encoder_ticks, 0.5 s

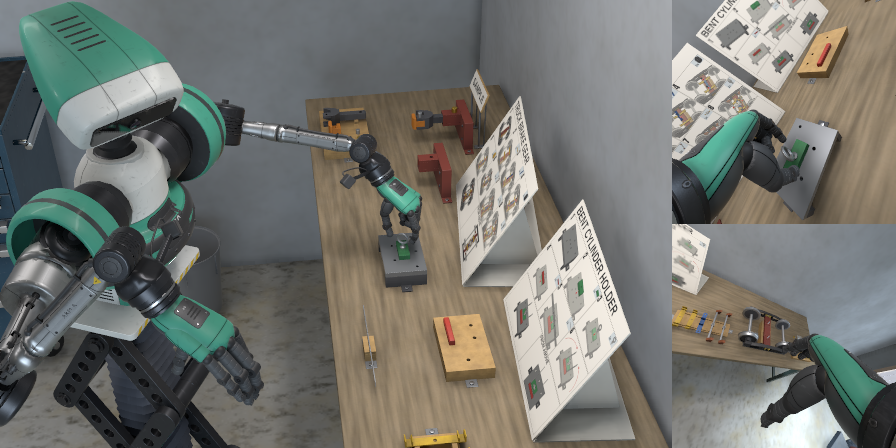R joints 52 78 -6 104 81 -101 15, 406 -437 487, 0 0 -100, 100 0 0, 96, tips 15 -12 123, 21 106 124, 4 106 125, -13 107 122, -28 104 102. L joints -28 59 23 100 74 -50 -20, 392 482 90, 0 0 -100, -98 21 0, 26, tips 16 -18 123, 15 -75 125, 6 -43 69, -10 -40 63, -22 -39 55. Torso joints 386. Base. Camera 937 -1313 1425, -30 77 -57, 94 34 -4
2641,2939,1980,3227,2970,899,2218,96,15,-12,123,21,106,124,4,106,125,-13,107,122,-28,104,102,1726,2718,2310,3186,2888,1476,1822,26,16,-18,123,15,-75,125,6,-43,69,-10,-40,63,-22,-39,55,386,0,0,2048

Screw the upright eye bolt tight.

2640,2940,1980,3228,2969,901,2218,96,15,-12,123,21,106,124,4,106,125,-13,107,122,-28,104,102,1868,2553,2206,3321,2244,1190,2666,20,15,-23,124,15,-72,125,6,-43,74,-10,-40,66,-22,-39,59,386,0,0,2048
